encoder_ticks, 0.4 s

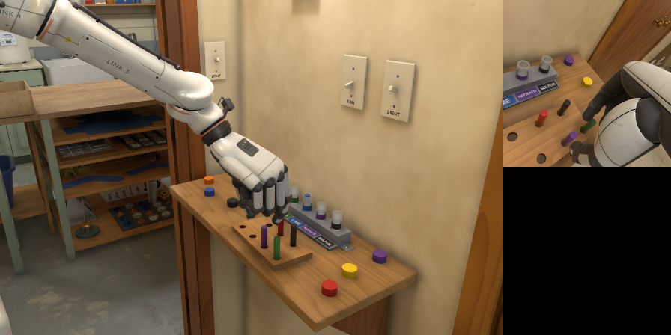R joints 8 19 105 -58 45 82, 676 -175 103, 12 5 -99, 40 -92 0, 22, tips 21 36 176, 21 97 178, 9 62 105, -14 57 94, -30 55 84. Torso joints 483. Camera 161 -786 528, 58 73 -37, 78 -62 -1
2144,2265,3239,1386,2558,2976,22,21,36,176,21,97,178,9,62,105,-14,57,94,-30,55,84,483

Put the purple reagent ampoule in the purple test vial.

2141,2294,3245,1358,2533,3029,21,21,36,176,21,95,178,8,62,105,-14,57,94,-29,55,84,483
